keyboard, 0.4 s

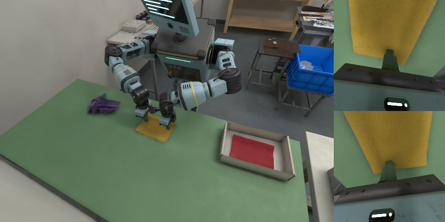R -165 737 616, -1 100 0, -41 0 -91, 0. L -28 736 550, 1 100 -1, 41 0 91, 0. Base. Camera 751, -4 73 68, 100 5 0

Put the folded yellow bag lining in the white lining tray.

B -68 0 -0.2
